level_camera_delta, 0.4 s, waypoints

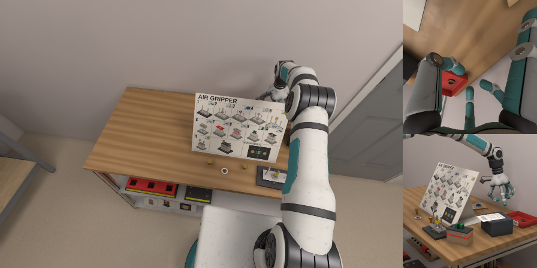R 401 776 743, 15 98 13, 44 -18 88, 40, tips 0 -28 133, 113 -36 129, 17 23 132, -16 22 133, -107 -35 134. Base. Camera 867, 0 82 57, 100 0 0

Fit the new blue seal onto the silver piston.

R350526506487463511499i500500500m500500500r500500500l496499496 B500500500
